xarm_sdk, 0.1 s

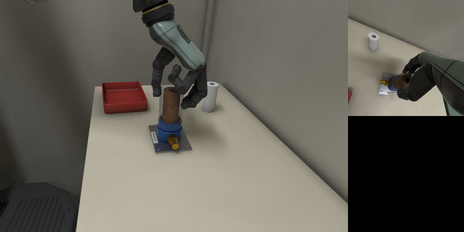R 592 -189 121, -19 6 -98, 92 -33 -20, 51, tips 20 20 149, 31 89 150, 8 90 150, -13 52 67. Camera 501 -678 346, 17 85 -49, 99 -16 7
arm.set_servo_cartesian([592.3, -189.2, 120.9, -168.3, 0.5, 70.2])
arm.set_gripper_position(374)
arm.move_thumb(19.7, 19.7, 148.5)
arm.move_index(30.6, 89.4, 150.1)
arm.move_middle(8.3, 89.7, 149.7)
arm.move_ring(-13.3, 52.0, 67.0)

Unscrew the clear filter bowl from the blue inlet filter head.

arm.set_servo_cartesian([593.0, -188.2, 120.8, -168.0, 0.0, 86.7])
arm.set_gripper_position(264)
arm.move_thumb(21.7, 38.8, 145.4)
arm.move_index(29.7, 81.1, 148.8)
arm.move_middle(8.3, 80.9, 147.5)
arm.move_ring(-13.3, 52.0, 66.9)
